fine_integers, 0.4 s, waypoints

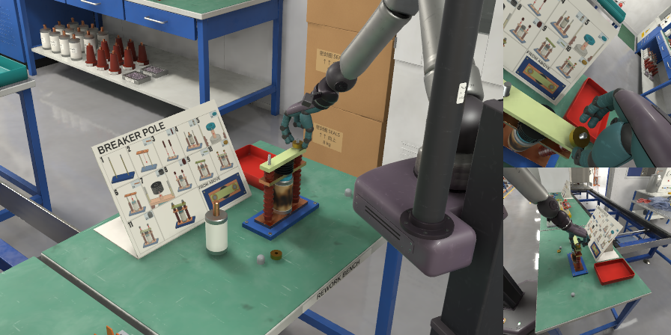R 586 47 1012, 0 0 -100, 91 42 0, 35, tips 15 22 125, 24 72 125, 6 72 125, -10 40 66, -21 39 59. Camera -733 795 1756, 80 -37 -48, -42 -91 1
58585,4660,101152,-16876,-26490,26,3504,1488,2173,12458,2385,7154,12539,622,7199,12516,-1042,4022,6611,-2123,3949,5928

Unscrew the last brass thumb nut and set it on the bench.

57697,1494,101088,-16895,-26475,0,3463,1511,2266,12395,2431,7145,12549,633,7126,12519,-1053,4029,6621,-2089,3949,5927
